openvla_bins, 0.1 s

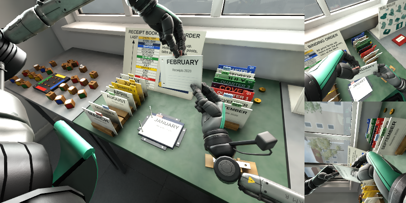R 129 -42 409, -58 -78 23, 69 -32 65, 2, tips 15 38 125, 24 55 126, 6 55 126, -10 40 67, -21 39 60. L 76 -144 413, 32 91 25, -63 40 -66, 0, tips 15 -40 124, 24 -53 125, 6 -54 125, -10 -43 56, -22 -42 50. Base. Head 38 36. Camera 1239, -12 -71 -70

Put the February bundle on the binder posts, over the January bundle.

128 128 128 128 128 128 0 129 130 126 127 129 126 128 128 127 128 128 128 128 128 128 128 128 128 128 128 128 0 129 132 130 129 127 129 128 126 130 128 128 128 128 128 128 128 128 128 128 128
